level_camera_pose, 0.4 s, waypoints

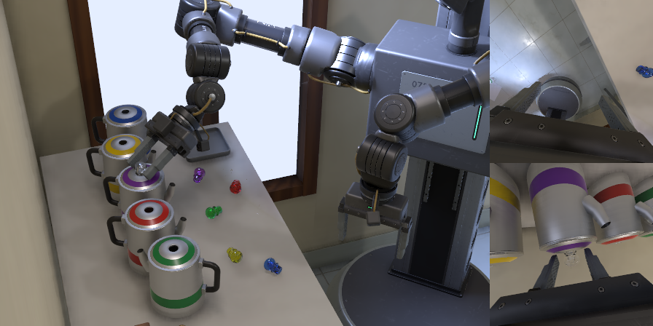R -231 965 1282, -65 48 -59, 67 1 -74, 49. L 241 1016 1096, 0 100 0, -89 0 45, 110. Camera 1917, -1 60 80, 100 1 0
R442741570435548441567501426049 L560754524500600500411500545110

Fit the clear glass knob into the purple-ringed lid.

R443739571435548441567501426052
